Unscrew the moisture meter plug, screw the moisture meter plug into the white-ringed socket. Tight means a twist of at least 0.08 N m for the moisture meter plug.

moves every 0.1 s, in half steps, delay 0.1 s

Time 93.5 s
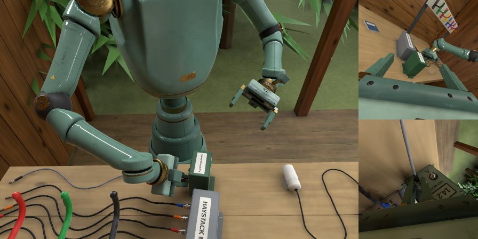C543 R496664354554579530516455588014e408598374 L546627384443512419422459548110e593608499

R501500504549502493500
R501500504532502495500
R501500504516502498500
hold
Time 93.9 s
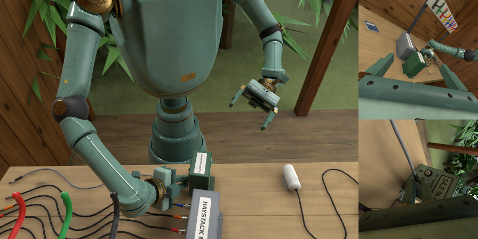C543 R497664354560556557511423563014e420601372 L546626384443512419422459548110e593608499

hold
hold
R498502502490500503512
R498502502477500505500
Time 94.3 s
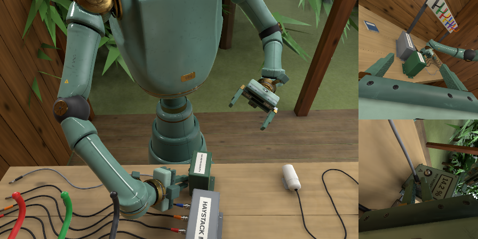C543 R497664354560556557512423563014e420601372 L546626384443512419422459548110e593608499

R498504500459498510500
R498504498445498512500
R497502496431500514500
R497500496421500516500e448488516
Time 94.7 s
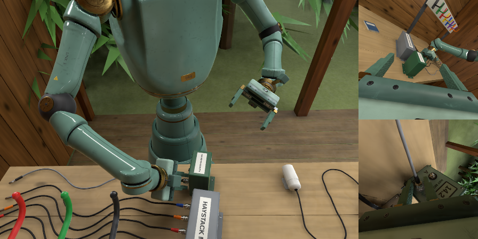C543 R496665354554577535516450585026e411599373 L546626384443512419422459548110e593608499

R500500498419498516500
R501498496419498514500
R501498496416498517500
R499498494410500517500
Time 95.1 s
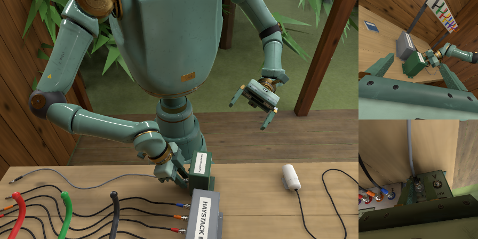C543 R496665353544588484518509598026e403599377 L546626384443512419423459548110e593608499

R499498492406502518500
R499496494408502518500
R499496496414500517500
R498498498423500515500
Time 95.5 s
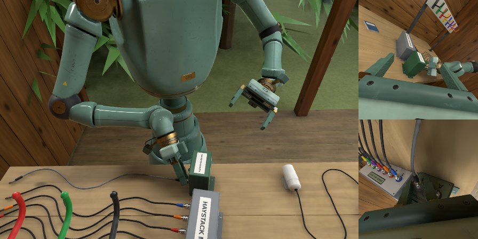C543 R496664352535564431513569571026e406611390 L546626384443512419422459548110e593608499

R498498498439500513500
R500498500455502509500
R500498498477502505474
R498500500504500499500
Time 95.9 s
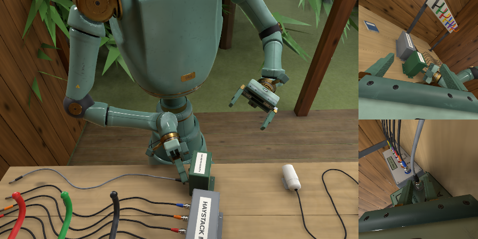C543 R496663352531535411508592538024e411618399 L546626384443512419422459548110e593608499

R496504501528500496500
R496504501547502493500
R496506501563502489500e474472461
R496506503575502485500
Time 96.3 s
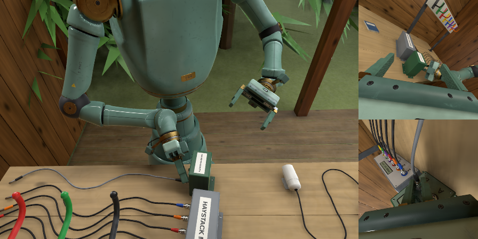C543 R496663352533554423511579560014e409616397 L546626384443512419422459548110e593608499

R496508503583502484500
R497508505588502483500
R497506507590502483500
R497506507586502483500
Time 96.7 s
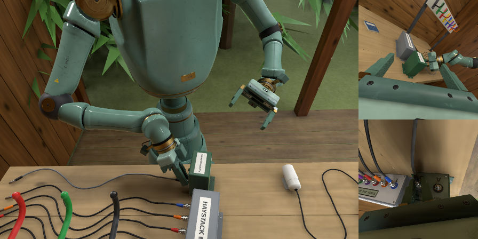C543 R497664353542585469517526595014e403606384 L546626384443512419422459548110e593608499

R497506507581504486500
R497504505579504488500
R497504505581504486500
R499502504573502487500
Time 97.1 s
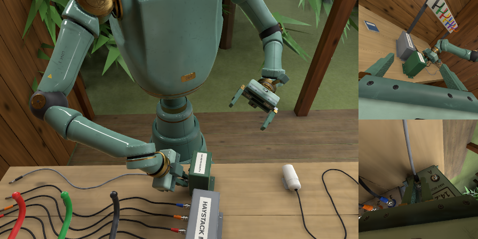C543 R497664353551584518517470594014e405597374 L546627384443512419422459548110e593608499

R499502504563502489500
R499500504549502493500
R499500504534502495500
R498500502508500499500
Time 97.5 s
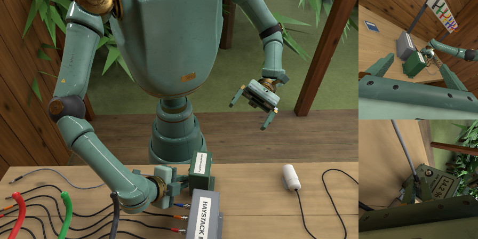C543 R497664354559559555512426566014e417601371 L546626384443512419422459548110e593608499

R498502502484500504512
R496504501465500509500
R496504501449498512500
R497502496433498514500
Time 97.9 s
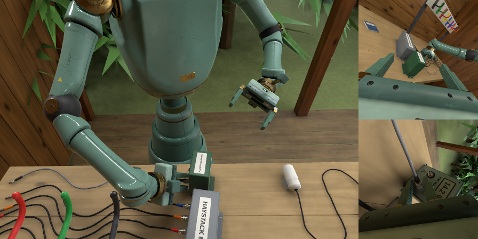C543 R496664354557569545515437576026e415600372 L546626384443512419422459548110e593608499

R498502498423500515500
R500498498419500516500
R502498498419498516500e478514526
R501500496419498514500
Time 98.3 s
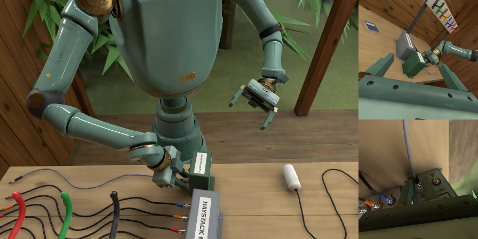C543 R496665354547588500519490598026e404596374 L546626384443512419422459548110e593608499

R501500494414498517500
R499498492408500518500
R499496492408502518500
R499496494412502517500
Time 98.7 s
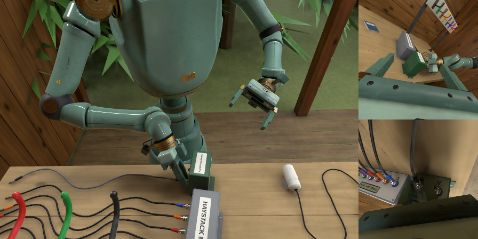C543 R496664353538575446515552584026e404606384 L546626384443512419422459548110e593608499

R499496496419502516500
R498496498433500514500
R498498500451500511500
R498500500469502507474
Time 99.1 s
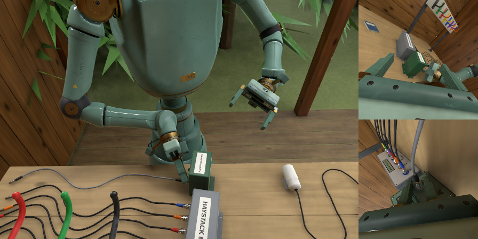C543 R496663352532541414508589545026e410616396 L546626384443512419422459548110e593608499

R498502500494502501500
R498502500520500497500e490488485
R498504500544500494500
R498506500559500489500
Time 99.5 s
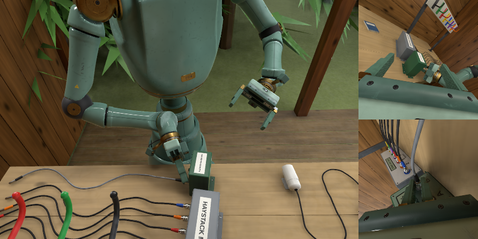C543 R496663352531543415509588548014e411617397 L546626384443512419422459548110e593608499

R498506502573502485500e471462454
R498506502583502484500
R499508504586502483500
R499506506588502483500
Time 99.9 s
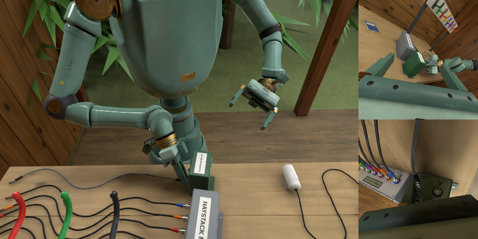C543 R497664352538578451516546587014e405608387 L546626384443512419422459548110e593608499

R497506507584502483500
R497504507581504484500
R497504505579504486500e521488477
R497502505581504488500e539512490
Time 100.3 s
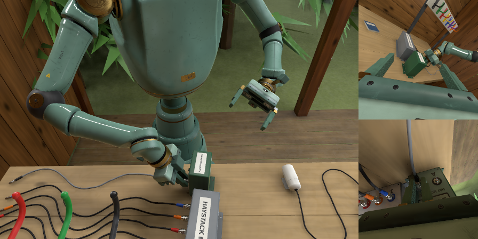C543 R497664353549587507518483597014e403597375 L546627384443512419422459548110e593608499

R499502504577502487500
R499500504567502488500
R501500504553502490500
R500500502537502492500
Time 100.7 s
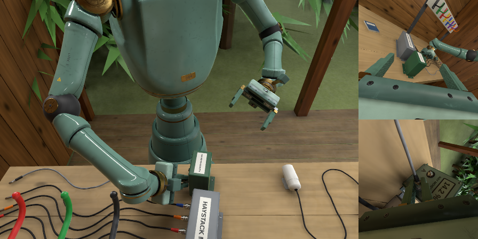C543 R497664354558565550513432572014e414600372 L546627384443512419422459548110e593608499

R500500502522502497500
hold
hold
hold
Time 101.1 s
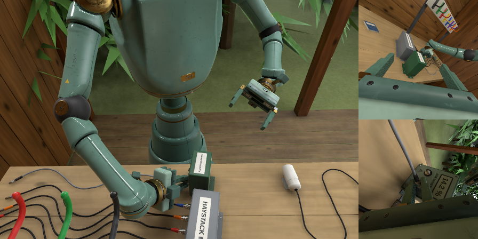C543 R497664354560556558512423562014e421601372 L546626384443512419422459548110e593608499

R498500502490500503512
R498502500477500505500
R498502500459500510500
R498502498443500512500
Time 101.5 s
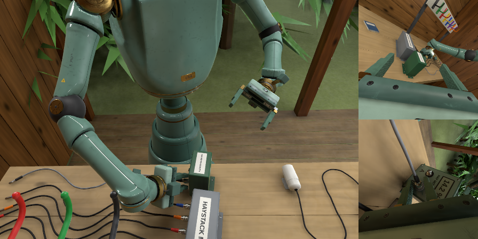C543 R497664354558564550514431571026e417601372 L546626384443512419422459548110e593608499

R498502498431498514500
R499500496423498515500
R500500498419498516500
R499500496417498514500e478522532
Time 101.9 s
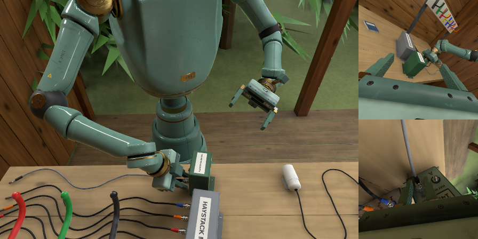C543 R496665354549587510519478596026e406597374 L546626384443512419423459548110e593608499

R499500496414498517500
R499498494410500517500
R501496492408502518500
R499496492408502518500
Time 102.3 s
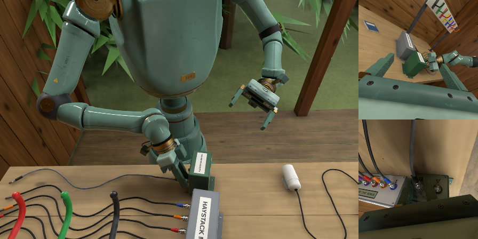C543 R496664353539580455516542589026e403604382 L546626384443512419423459548110e593608499

R499496494414500517500
R498496498423500515500
R498498500439502513500e529528534
R498500500457502508500
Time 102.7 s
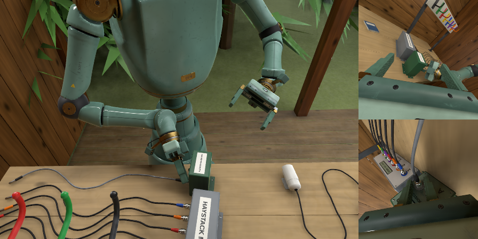C543 R496663352532546417510586551026e409616396 L546626384443512419422459548110e593608499

R500500498477500505474
R498500500502500500500
R498504500528502496500
R498504500547502493500
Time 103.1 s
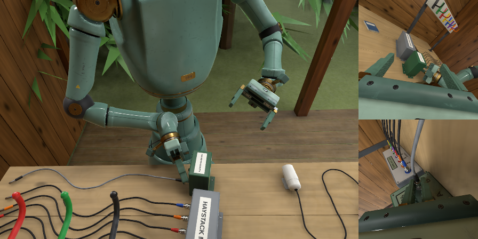C543 R496663352531538413509590543014e411617398 L546626384443512419422459548110e593608499

R498506500563500489500
R498506502575500485500e470460448
R498508502583502484500
R499508504588502483500
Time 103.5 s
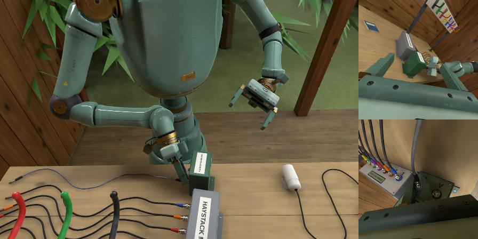C543 R497664352537573442515557581014e406611391 L546626384443512419422459548110e593608499

R499506506590502483500
R499506506586502483500
R497504507581504486500
R497504505581504486500e528498484
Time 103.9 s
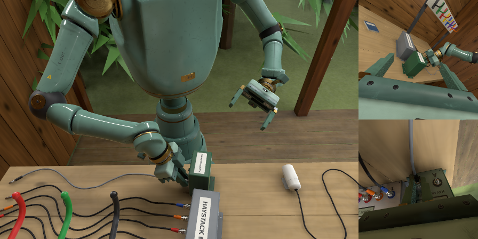C543 R497664353548588498517492598014e403599377 L546626384443512419422459548110e593608499

R499504506583504486500
R499502504575504487500
R501502504563502489500
R501500504545502491500
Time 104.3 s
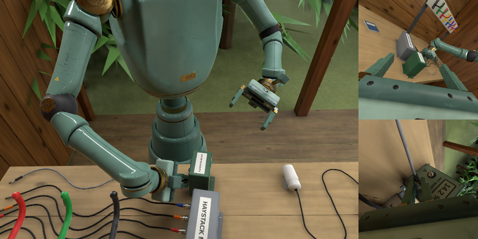C543 R497664354557568546514437576014e412600373 L546627384443512419422459548110e593608499

R501500504530502496500
R500500502508500501500
R498502502484500504512
R498504502463500510500
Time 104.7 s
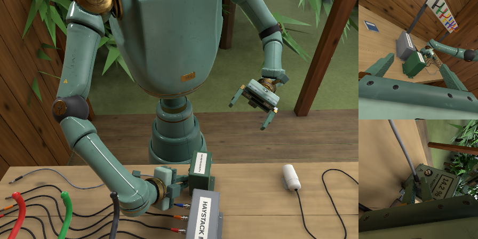C543 R497664354559559555513426566018e420601372 L546626384443512419422459548110e593608499

R498502498445500512500
R497502496429498515500
R497502496419498516500e448488516
R500500498417498516500
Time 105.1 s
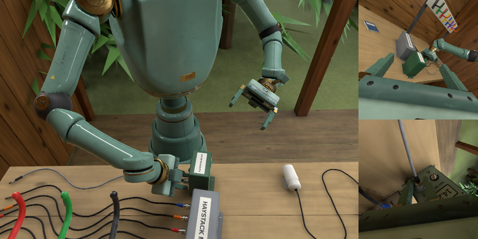C543 R496665354553580529518456588026e408598373 L546626384443512419422459548110e593608499

R502498498417498514500
R501498496413498515500
R499498494410500517500
R499498492408502518500
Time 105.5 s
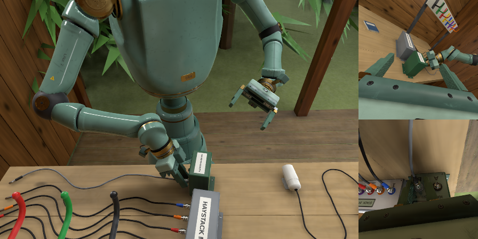C543 R497665353542585469517526595026e403601380 L546626384443512419423459548110e593608499

R499496492408502518500
R499496494414502517500
R500496498425502515500
R498498500439500513500
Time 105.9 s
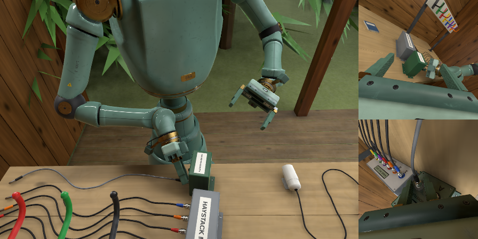C543 R497664352533554423512579561026e407614394 L546626384443512419422459548110e593608499

R498500500455500511500
R498500498477502505474
R498500500502502500500
R498502500528500496500
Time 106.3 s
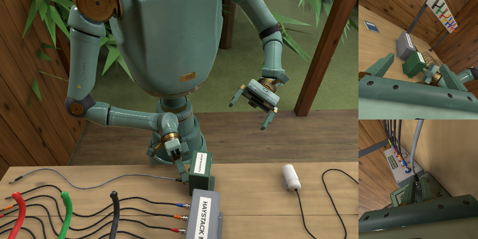C543 R497663352531534411508592538015e412618400 L546626384443512419422459548110e593608499

R498504500549500491500e478480471
R498506500563502489500
R498508502575502485500
R501508504584500483500e475450439
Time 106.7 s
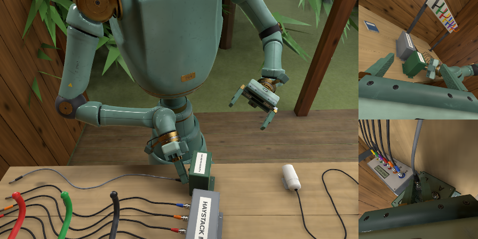C543 R496664352534564431513570570014e407614395 L546626384443512419422459548110e593608499

R499506506590500483500e479438426
R499504508590502483500
R499502508584502483500
R499498508581504484500
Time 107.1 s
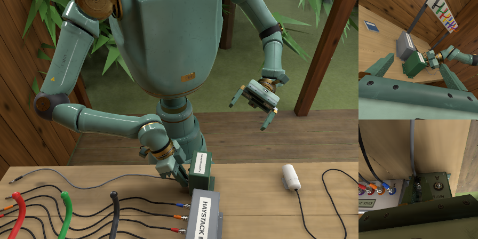C543 R497665353544588484518509598014e403602380 L546627384443512419422459548110e593608499

R499498506581504484500
R499498504581504484500
R501498504573502487500
R500498502563502489500
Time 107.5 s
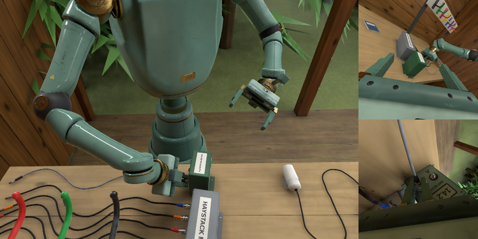C543 R497664354555575536516448584015e408598373 L546626384443512419422459548110e593608499

R500498502547502491500
R500498502533502493500
R500500502518502495500
R500500502506500499500
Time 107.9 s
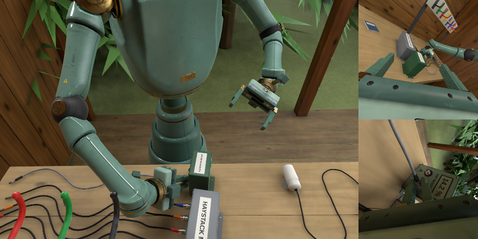C543 R497664354560556558512423563014e419601371 L546626384443512419422459548110e593608499

hold
hold
R500502502490500501512
R500502502477500505500
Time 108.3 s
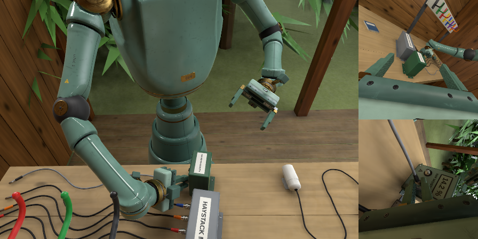C543 R497664354560556558512423563018e421601371 L546626384443512419422459548110e593608499

R498502500459500510500
R498502498443500512500
R497502496429500515500
R497502496421498516500e452488515
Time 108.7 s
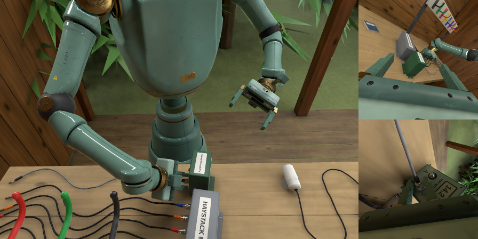C543 R497665354554577534517450585026e411598372 L546626384443512419422459548110e593608499

R500500498419498516500
R502498498419498516500
R499498494416498517500
R499498492410500517500
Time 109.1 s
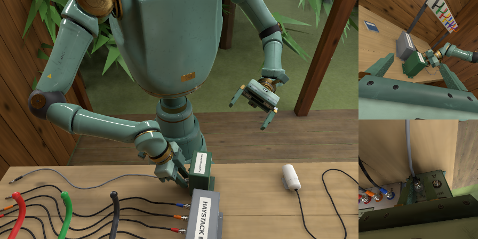C543 R497665353544588484518509598026e403598376 L546626384443512419422459548110e593608499

R499498492405502516500
R499496494408502518500
R499496496414502517500
R499496496425500515500
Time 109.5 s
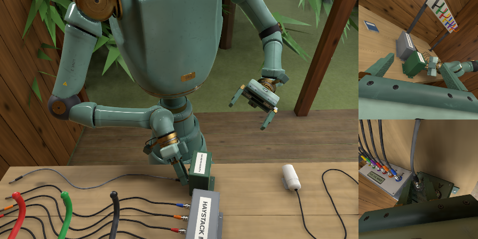C543 R497664352535564431514569571026e406610389 L546626384443512419422459548110e593608499

R498498498439500513500
R498500500455502511500
R498500500477502505474
R498500500502500500500
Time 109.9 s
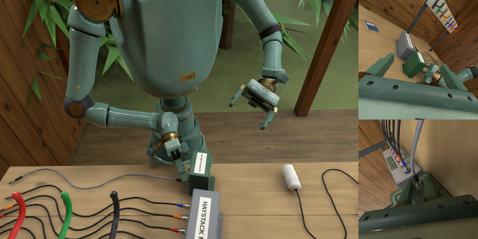C543 R497664352531535411507592539026e412617398 L546626384443512419422459548110e593608499

R498502500525500494500
R498504500549502491500
R498506500567502488500e472468460
R498506502579500484500
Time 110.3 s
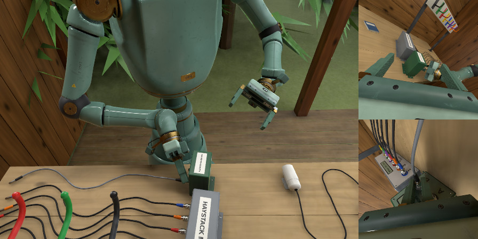C543 R496664352532554422511580560014e409616396 L546626384443512419422459548110e593608499

R501506504584500483500
R501506506588500483500
R499502508588502481500
R499500508584504481500
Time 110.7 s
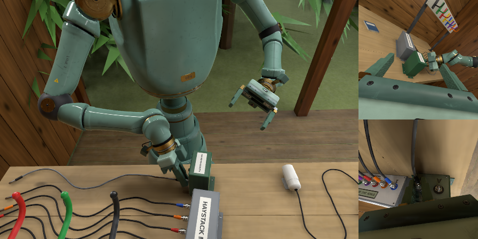C543 R497665352541586470517526595014e404605383 L546626384443512419422459548110e593608499

R499498506579504484500
R499498504579504486500e523492478
R499498504581502486500
R501496504575502485500
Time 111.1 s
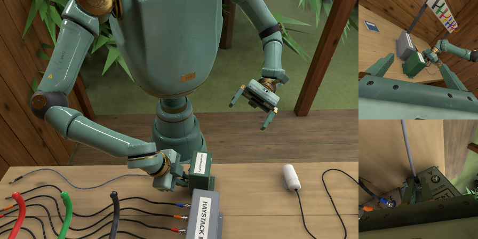C543 R497665354552582524517463591014e406597374 L546626384443512419422459548110e593608499

R500496502565502486500
R500498502549502489500
R500498502533502493500
R500500502508502499500
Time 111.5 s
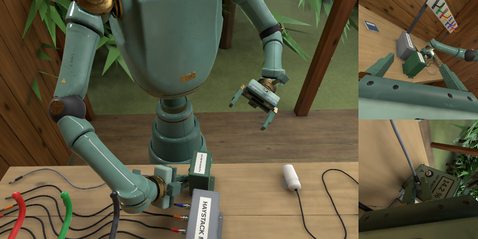C543 R497664354559559556512426566014e418601372 L546626384443512419422459548110e593608499

R500500500484500504512
R500502500463500510500
R498504498447500512500
R497502496433500514500
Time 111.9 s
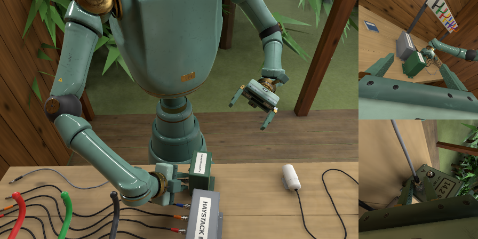C543 R497664354556569545515438577026e415600372 L546626384443512419422459548110e593608499

R498500498423498515500e447486514
R500500498419498514500
R500500498419498514500
R499500496416498517500
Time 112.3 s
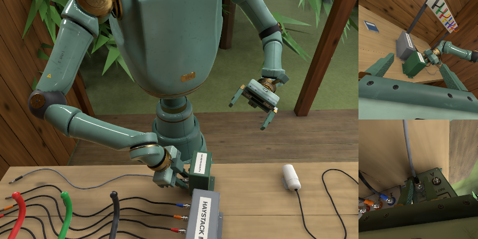C543 R497665354547588500518490598026e404597375 L546626384443512419423459548110e593608499

R499500494410500517500
R501496492408500518500
R499496492408502518500
R499496494414502517500
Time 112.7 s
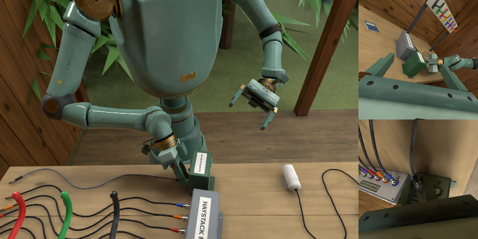C543 R497664352538574445515554583026e404607385 L546626384443512419422459548110e593608499

R498496498423502515500
R498498498435500514500
R498500500451500511500
R498500500471502506500
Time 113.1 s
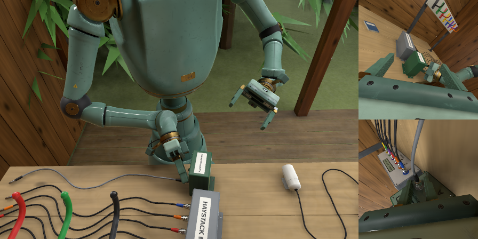C543 R497663352532540414508589545026e410617397 L546626384443512419422459548110e593608499

R498500500498502500500
R498502500524500496474
R498502498543500492500
R500506500561500489500e474472463
